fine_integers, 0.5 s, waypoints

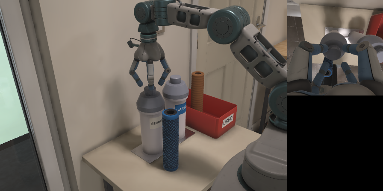R 543 -189 317, 0 0 -100, -80 -60 0, 57, tips 0 -38 157, 38 0 158, 0 38 157, -38 0 158. Camera 6 592 716, 53 -73 -43, -82 -57 -5
54327,-18859,31678,28089,-14008,29,5702,0,-3777,15706,3824,0,15752,0,3825,15748,-3806,0,15760

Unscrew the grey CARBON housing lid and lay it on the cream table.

51885,-30165,33134,25443,-18426,-31,5718,0,-3774,15665,3815,0,15760,0,3816,15756,-3792,0,15767
